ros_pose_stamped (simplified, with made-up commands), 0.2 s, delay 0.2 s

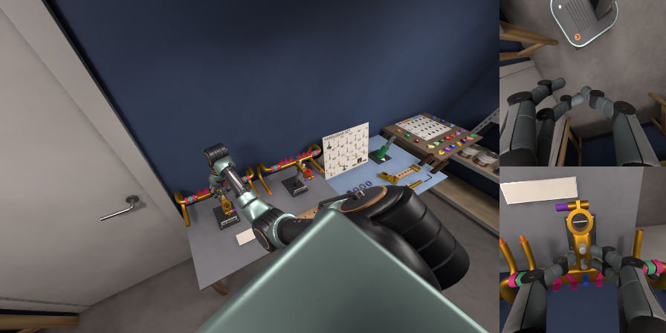R 538 -215 1045, -1 4 -100, 25 97 3, 19, tips 0 -19 146, 12 17 147, -12 18 147. L 193 269 943, -2 -2 -100, -81 58 0, 8, tips 0 6 144, 12 -33 146, -12 -5 145. Base. Head -38 47. Camera 115 -48 1693, 54 -42 -73, -61 -79 0
right_pose: {position: {x: 0.5376, y: -0.2145, z: 1.0447}, orientation: {x: -0.125, y: -0.992, z: -0.017, w: 0.008}}
right_gripper: {position: 0.0193}
right_thumb: {thumb_x: 0.0000, thumb_y: -0.0188, thumb_z: 0.1458}
right_index: {index_x: 0.0115, index_y: 0.0174, index_z: 0.1467}
right_middle: {middle_x: -0.0115, middle_y: 0.0179, middle_z: 0.1466}
left_pose: {position: {x: 0.1930, y: 0.2686, z: 0.9430}, orientation: {x: 0.457, y: -0.889, z: 0.005, w: 0.012}}
left_gripper: {position: 0.0079}
left_thumb: {thumb_x: 0.0000, thumb_y: 0.0058, thumb_z: 0.1438}
left_index: {index_x: 0.0115, index_y: -0.0334, index_z: 0.1465}
left_middle: {middle_x: -0.0115, middle_y: -0.0050, middle_z: 0.1448}
base: {forward: 0.0000, left: 0.0000, turn_left: 0.000}
head: {pan: -0.658, tilt: 0.822}

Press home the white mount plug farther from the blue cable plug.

right_pose: {position: {x: 0.5394, y: -0.2131, z: 1.0452}, orientation: {x: -0.123, y: -0.992, z: -0.001, w: 0.000}}
right_thumb: {thumb_x: 0.0000, thumb_y: -0.0189, thumb_z: 0.1457}
right_index: {index_x: 0.0115, index_y: 0.0175, index_z: 0.1466}
left_pose: {position: {x: 0.1930, y: 0.2688, z: 0.9430}, orientation: {x: 0.457, y: -0.889, z: 0.006, w: 0.012}}
left_gripper: {position: 0.0069}
left_thumb: {thumb_x: 0.0000, thumb_y: 0.0053, thumb_z: 0.1436}
left_index: {index_x: 0.0115, index_y: -0.0330, index_z: 0.1464}
left_middle: {middle_x: -0.0115, middle_y: -0.0045, middle_z: 0.1446}
base: {forward: 0.0000, left: -0.0001, turn_left: 0.000}
